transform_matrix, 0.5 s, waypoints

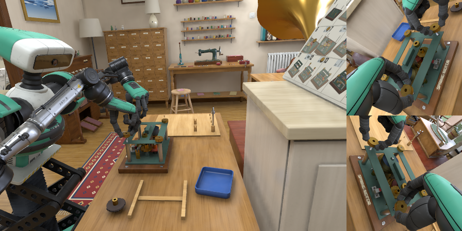R 468 -91 136, 1 -1 -100, 80 60 0, 18, tips 15 27 124, 24 59 125, 6 61 125, -10 43 56, -22 42 51. L 468 77 137, 0 0 -100, -78 63 -1, 18, tips 15 -29 124, 24 -61 125, 6 -62 125, -10 -42 56, -22 -42 51. Base. Camera 690 -790 435, -8 94 -33, 100 7 -6
right matrix: -0.605 0.797 0.010 0.468 0.796 0.605 -0.011 -0.091 -0.015 0.001 -1.000 0.136; gripper: 0.018; thumb: 0.015 0.027 0.124; index: 0.024 0.059 0.125; middle: 0.006 0.061 0.125; ring: -0.010 0.043 0.056; little: -0.022 0.042 0.051
left matrix: -0.625 -0.780 0.004 0.468 -0.780 0.625 -0.005 0.077 0.001 -0.006 -1.000 0.137; gripper: 0.018; thumb: 0.015 -0.029 0.124; index: 0.024 -0.061 0.125; middle: 0.006 -0.062 0.125; ring: -0.010 -0.042 0.056; little: -0.022 -0.042 0.051
base: 0.000 0.000 0.000

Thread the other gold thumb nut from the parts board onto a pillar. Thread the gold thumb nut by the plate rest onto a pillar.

right matrix: -0.601 0.799 0.016 0.468 0.799 0.601 -0.013 -0.091 -0.020 0.005 -1.000 0.124; gripper: 0.003; thumb: 0.017 0.039 0.121; index: 0.023 0.053 0.123; middle: 0.005 0.054 0.122; ring: -0.010 0.042 0.056; little: -0.021 0.040 0.052
left matrix: -0.625 -0.781 0.010 0.468 -0.781 0.625 -0.006 0.077 -0.001 -0.012 -1.000 0.125; gripper: 0.003; thumb: 0.015 -0.040 0.121; index: 0.023 -0.056 0.123; middle: 0.006 -0.055 0.122; little: -0.021 -0.041 0.052
base: 0.000 0.000 -0.001
